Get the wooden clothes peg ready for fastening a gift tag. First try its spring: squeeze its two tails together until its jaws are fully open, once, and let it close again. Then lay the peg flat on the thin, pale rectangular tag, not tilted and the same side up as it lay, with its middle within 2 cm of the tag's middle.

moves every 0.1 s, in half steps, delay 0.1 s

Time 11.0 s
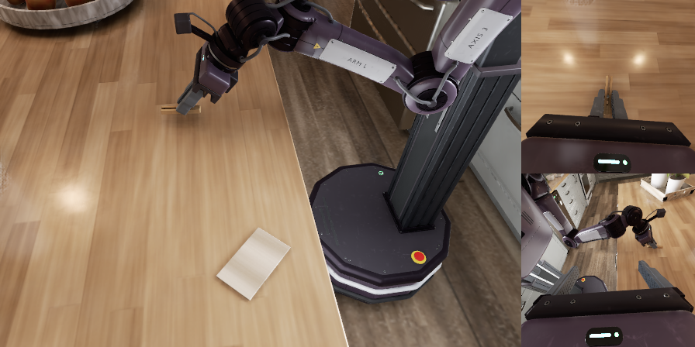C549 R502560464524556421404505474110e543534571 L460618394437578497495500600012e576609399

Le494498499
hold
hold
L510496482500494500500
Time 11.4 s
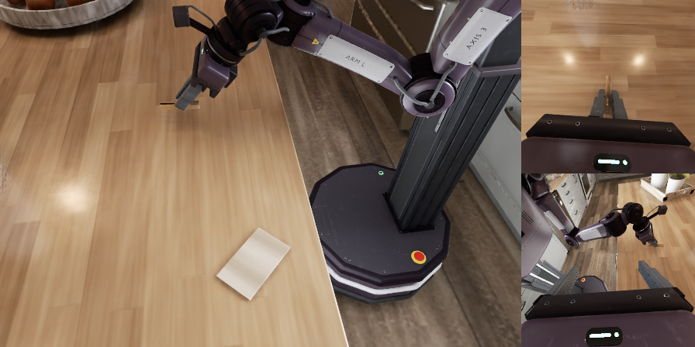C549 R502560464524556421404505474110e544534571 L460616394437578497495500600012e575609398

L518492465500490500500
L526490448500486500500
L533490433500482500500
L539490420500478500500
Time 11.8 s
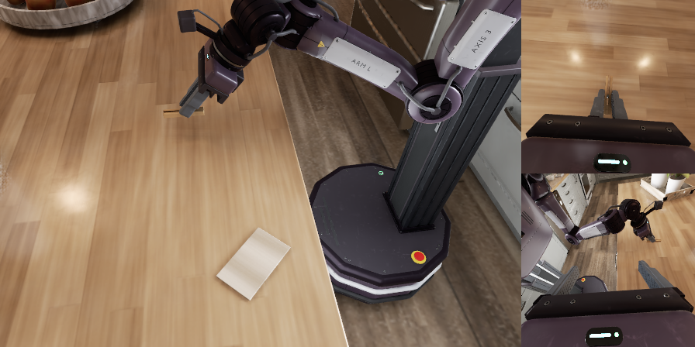C549 R502560464524556421404505474110e544534571 L464615386438578491487500599012e576609393

L543492412500476500500
L544494407500476500500
L546494406500474500500
L544496407500474500500
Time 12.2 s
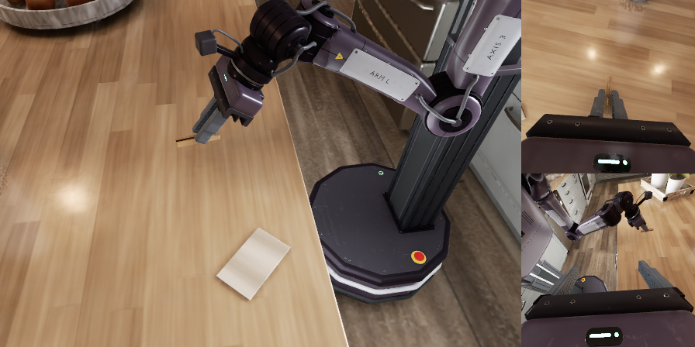C549 R502560464524556421404505474110e544534571 L473613366440578481469500595012e581610386

L546498406500474500500
L546500406500474500500
L544502407499474498500
L546504409499474498500
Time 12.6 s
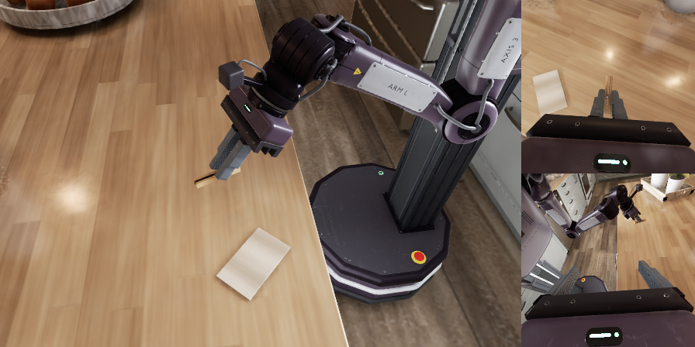C549 R502560464524556421404505474110e544534571 L483613346445578470451499587012e586610381

L545506411500476500500
L542512421500478500500
L536514431500480500500
L530516443
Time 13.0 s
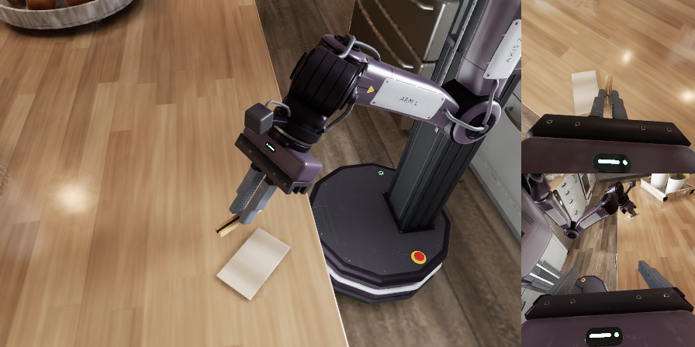C549 R502560464524556421404505474110e544534571 L492615327451578460436500577012e587610381

L523520451
L515524469
L511526481
L508522490
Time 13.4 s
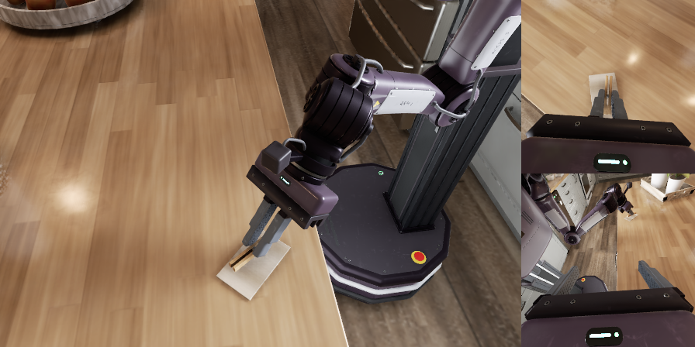C549 R502560464524556421404505474110e543534571 L496621318453578459434500575012e581610395

L503516498
hold
hold
hold
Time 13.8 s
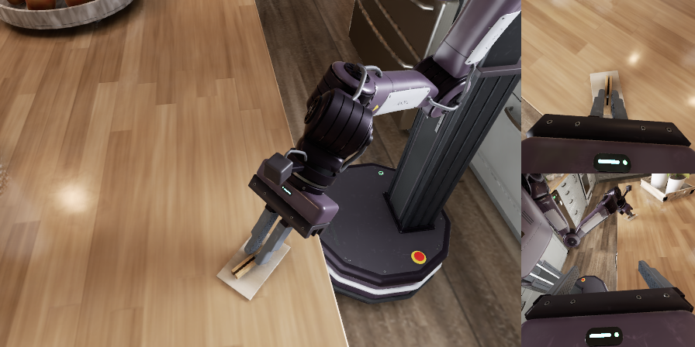C549 R502560464524556421404505474110e544534571 L497623318453578459434500575012e580610398

L503500498500500500520
hold
hold
hold
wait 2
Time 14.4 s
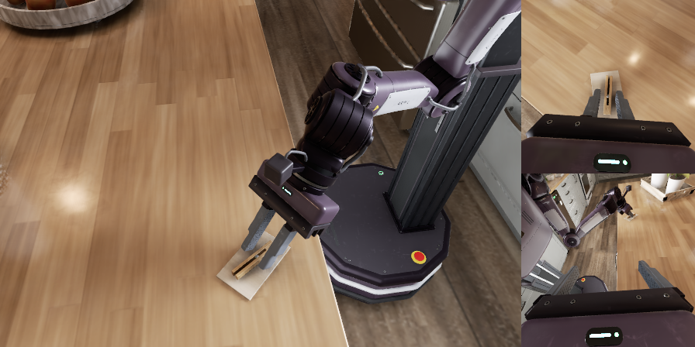C549 R502560464524556421404505474110e544534571 L497623318453578459434500575032e580610398

L504488502
L507470503
L514448507500498500514
L520430513
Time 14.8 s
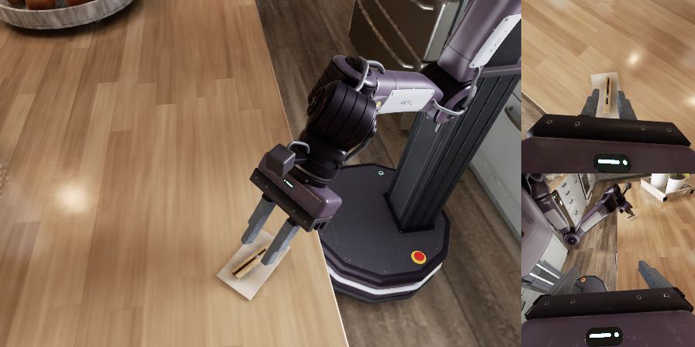C549 R502560464524556421404505474110e544534571 L497618318453578459434500575032e581610395

L526422519500500500528e559486374
L529424522e554474381
L527432523500502500528e540468400
L524442523
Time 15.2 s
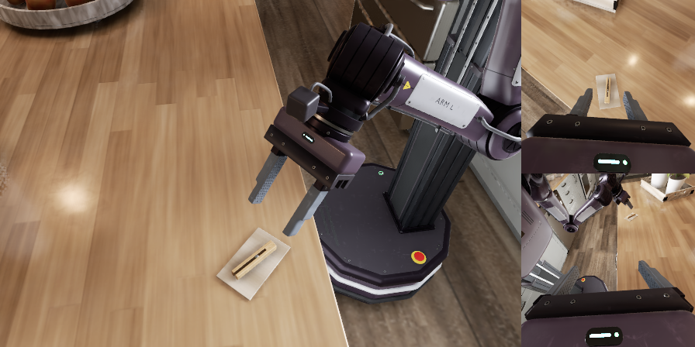C549 R502560464524556421404505474110e544534571 L503602322453577458434500575063e594607369

L519456519
L516466514
L512478507
L507490503
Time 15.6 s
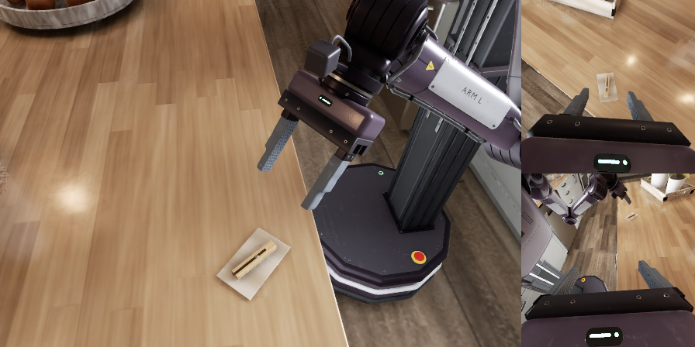C549 R502560464524556421404505474110e543534571 L506593326452577458434500575070e599601356

hold
hold
hold
hold
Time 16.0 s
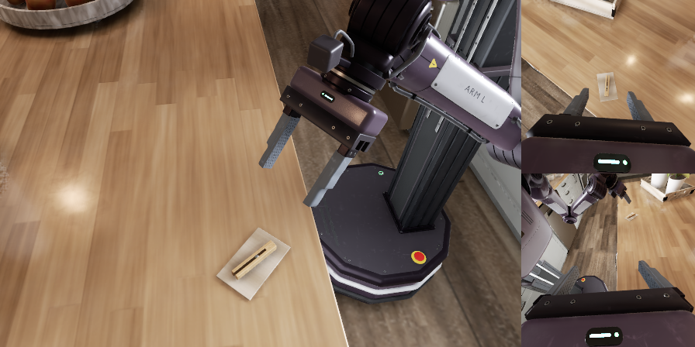C549 R502560464524556421404505474110e543534571 L507593326453578458434500575070e599601355

hold
hold
hold
hold
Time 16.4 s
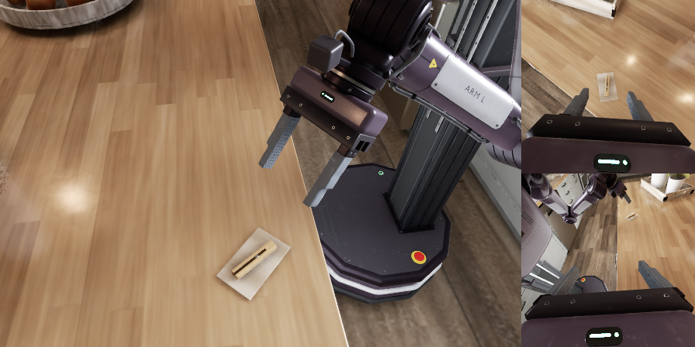C549 R502560464524556421404505474110e543534571 L507593326452578458434500575070e599601355

done
